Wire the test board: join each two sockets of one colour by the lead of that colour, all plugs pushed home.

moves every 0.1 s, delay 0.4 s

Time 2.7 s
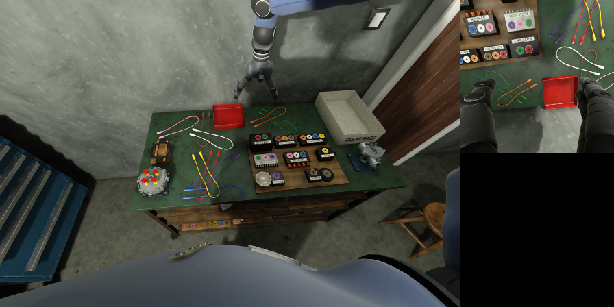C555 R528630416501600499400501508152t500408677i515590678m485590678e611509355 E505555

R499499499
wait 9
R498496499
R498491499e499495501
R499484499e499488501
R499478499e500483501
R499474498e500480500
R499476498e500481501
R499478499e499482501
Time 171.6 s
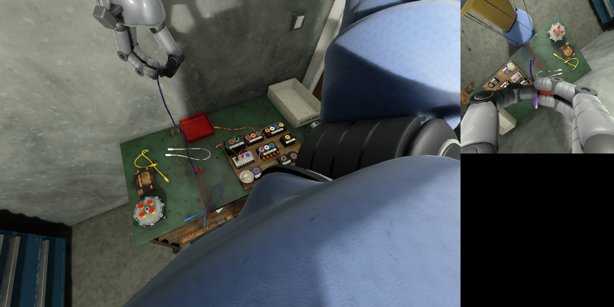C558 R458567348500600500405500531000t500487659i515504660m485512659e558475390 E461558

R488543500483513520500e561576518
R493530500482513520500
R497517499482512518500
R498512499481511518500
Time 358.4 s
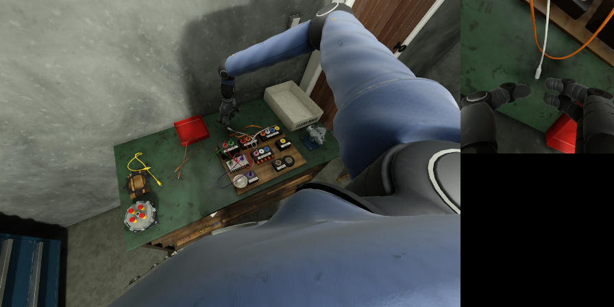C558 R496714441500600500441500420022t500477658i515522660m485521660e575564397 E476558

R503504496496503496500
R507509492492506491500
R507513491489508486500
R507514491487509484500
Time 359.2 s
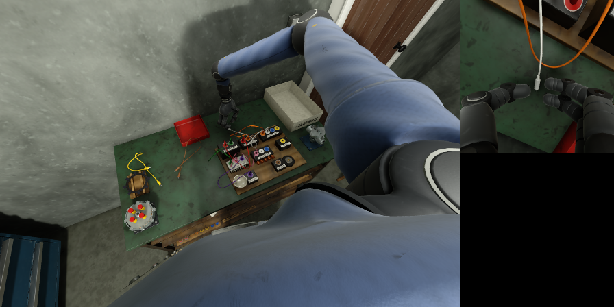C558 R499719438514598486433499426022t500477658i515522660m485521660e563568398 E476558

R501511498
R499508498
R499504499
hold
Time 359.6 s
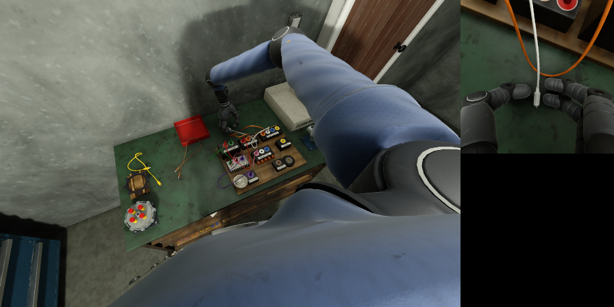C558 R502728435523594475428500431022t500477658i515522660m485521660e547578397 E476558

Rm500502502
hold
Rm500503503
hold
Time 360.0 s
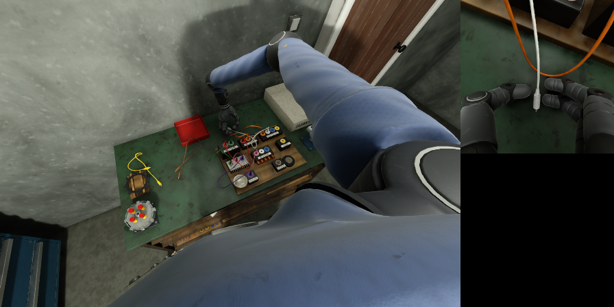C558 R502731435523594476428500431021t500477658i515522660m485520658e545582397 E476558

Rm500503504
R499499499m500504504
Rt500503500i500496500m500499503
R499501499t500503499i500497499m500500501
R499503498t500506497i500495497m500497499
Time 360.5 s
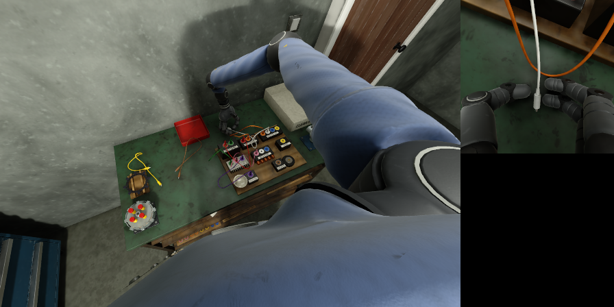C558 R502731436523594476428500430021t500477658i515522660m485520658e545581397 E476558

R500503498t500509496i500493497m500494498
Rt500510495i500492496m500493498
Rm500493499
R501501499t500506498i500495498m500494499
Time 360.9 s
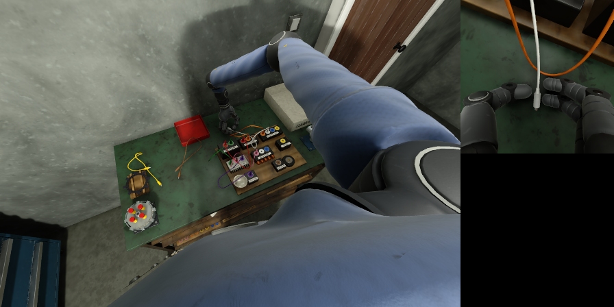C558 R502731436523594476428500430018t500479658i515519660m485520659e545581396 E476558

Ri500495499m500494500
Rt500506498
Rt500506498i500495499m500493500
Rt500507497i500494498m500492499
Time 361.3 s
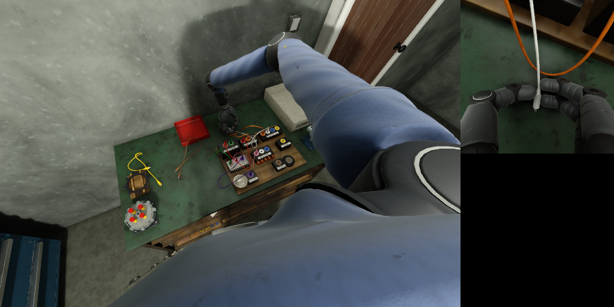C558 R502731435523594476428500430004t500487654i515513657m485515656e545582396 E476558

hold
Rt500507497m500491498
R501501498
R500499498
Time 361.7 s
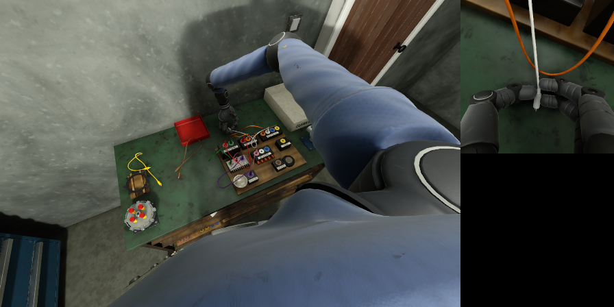C558 R502731436523594476428500430003t500488655i515512658m485515657e545582397 E476558

R500495498
R500492498e492498501
R500487498t500508496i500494497m500490497e494493502
R500477498
R500468498501502500500t500509496i500494497
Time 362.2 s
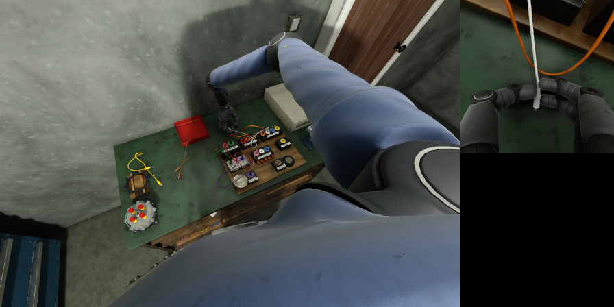C558 R501731436523594476428500430002t500488656i515511658m485515658e545582396 E476558

R502463497503509504500i500494497e532475504
R503463495506515509500e556473502
R505464495507517512500i500493497m500489495
R505469495506516514500
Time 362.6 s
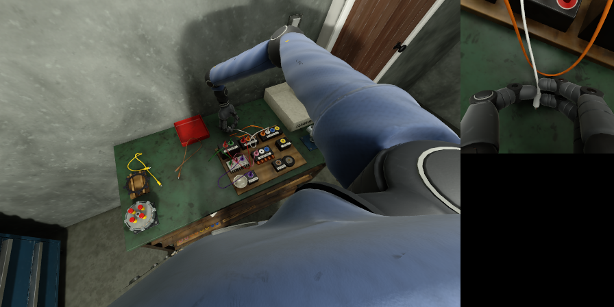C558 R502726435523594476428500430002t500488656i515510658m485515660e547577397 E476558

R505474495504516516500
R504476495504516517500
R505477494503516518500
R506477493502517520500
